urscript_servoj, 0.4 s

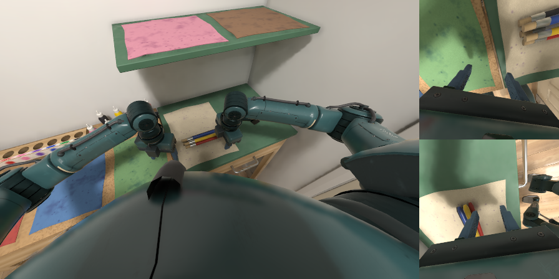R joints 57 43 -73 117 58 -90 -30, 406 -147 848, 15 2 -99, -97 -17 -15, 48. L joints 52 29 -67 111 60 -103 53, 384 91 850, 0 0 -100, -31 -95 0, 75. Torso joints 391. Base. Head -13 54. Camera 101 -16 1309, 57 -13 -81, -22 -97 0
servoj([0.9877, 0.7488, -1.2810, 2.0463, 1.0075, -1.5763, -0.5306]) # right
rq_move(145) # right
servoj([0.9072, 0.5139, -1.1657, 1.9434, 1.0498, -1.7966, 0.9335]) # left
rq_move(82) # left
set_torso([0.391])
set_base([0.000, 0.000, 0.0000])
set_head([-0.2256, 0.9454])

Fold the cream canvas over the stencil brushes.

servoj([0.9889, 0.7393, -1.2807, 2.0239, 1.0392, -1.5909, -0.5425]) # right
rq_move(152) # right
servoj([0.9414, 0.4572, -1.2170, 1.9188, 1.0598, -1.7797, 0.7274]) # left
rq_move(101) # left
set_base([0.000, 0.000, -0.0002])
